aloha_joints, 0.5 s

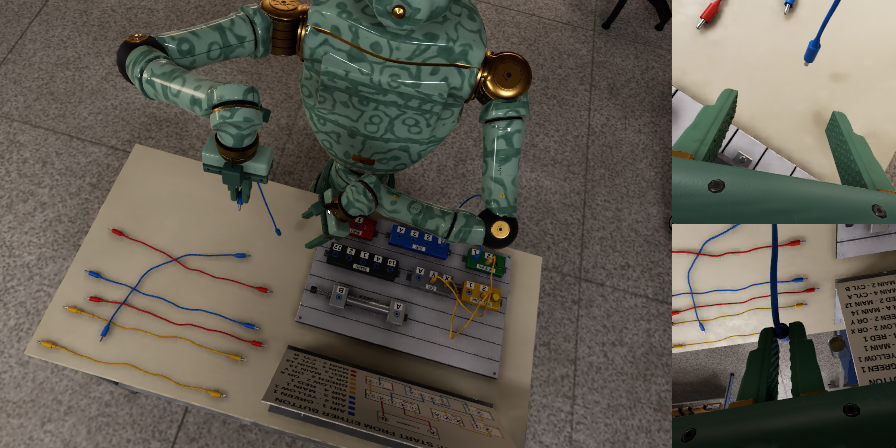R joints 109 44 -74 105 149 -136 -69, 454 -203 1245, 18 1 -98, -6 100 0, 10. L joints 66 19 -93 115 61 -70 52, 353 -87 937, 21 -54 -81, -93 -36 0, 71. Torso joints 388. Base. Camera 859 3 2083, -43 -2 -90, -24 97 9
[1.154, 0.329, -1.629, 2.001, 1.062, -1.213, 0.904, 0.65, 1.897, 0.764, -1.288, 1.840, 2.601, -2.370, -1.206, 0.09, 0.388, 0.000, 0.000, 0.000]

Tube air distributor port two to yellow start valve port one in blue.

[1.123, 0.330, -1.639, 1.978, 1.022, -1.186, 0.887, 0.65, 1.857, 0.752, -1.236, 1.840, 2.605, -2.382, -1.340, 0.00, 0.388, 0.000, 0.000, 0.000]
